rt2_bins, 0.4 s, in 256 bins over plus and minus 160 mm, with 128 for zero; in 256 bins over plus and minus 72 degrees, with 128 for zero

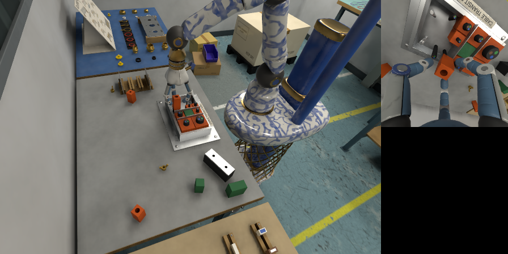R 459 -49 125, 2 6 -100, 1 100 7, 51, tips 0 -34 147, 29 16 147, -29 16 147. Base. Camera 653 561 705, -26 -59 -77, -94 33 7

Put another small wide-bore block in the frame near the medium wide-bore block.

0 128 127 131 136 127 128 183 128 134 128 123 126 128 133 125 128 128 128 128
